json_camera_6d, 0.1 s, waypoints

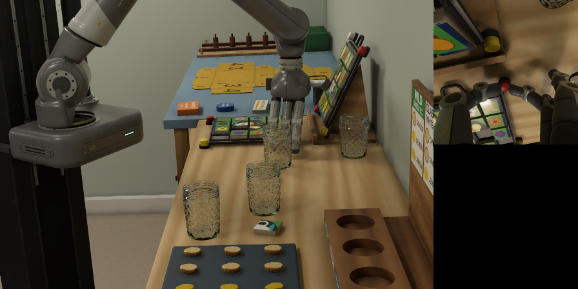R 193 -20 1862, 4 97 25, -31 25 -92, 13, tips 0 -21 159, 30 95 177, 0 16 161, -30 94 177. Base. Camera 563, -6 -95 -30
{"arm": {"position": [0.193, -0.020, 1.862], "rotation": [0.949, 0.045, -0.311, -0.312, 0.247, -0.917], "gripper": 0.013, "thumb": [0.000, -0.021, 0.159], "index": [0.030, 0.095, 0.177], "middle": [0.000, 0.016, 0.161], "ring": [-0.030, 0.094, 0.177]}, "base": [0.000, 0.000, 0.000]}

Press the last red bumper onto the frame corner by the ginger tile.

{"arm": {"position": [0.192, -0.024, 1.862], "rotation": [0.949, 0.040, -0.312, -0.312, 0.250, -0.917], "gripper": 0.000, "thumb": [0.000, -0.021, 0.160], "index": [0.030, 0.095, 0.177], "middle": [0.000, 0.015, 0.161], "ring": [-0.030, 0.095, 0.176]}, "base": [0.000, 0.000, 0.001]}
